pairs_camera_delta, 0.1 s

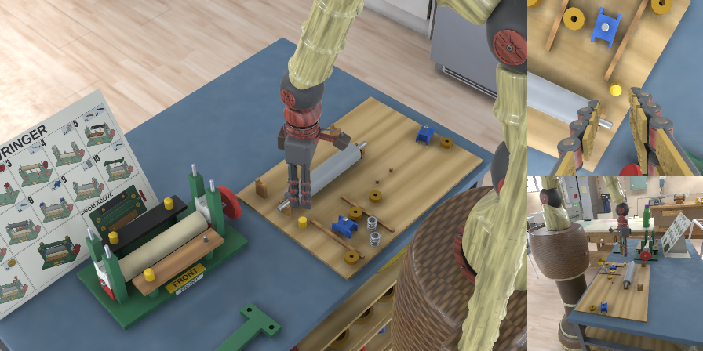R 82 35 1551, 4 70 71, -28 69 -67, 32. Base. Camera 2110, -4 -70 -71

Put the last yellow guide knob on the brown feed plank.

position x=+0 y=+22 z=+22 rotation rx=+0.3 ry=+0.1 rz=+0.0 | base forward=+0 left=+0 turn_left=+0.0
